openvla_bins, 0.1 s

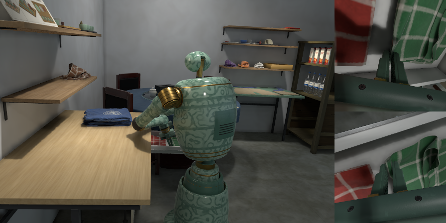R 17 208 2134, 30 92 26, 95 -30 -4, 10. L 29 259 1942, 31 91 26, 95 -31 -3, 6. Base. Camera 1397, 5 -96 -26

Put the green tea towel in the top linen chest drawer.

131 128 128 128 128 128 58 130 128 128 128 128 128 46 128 128 128
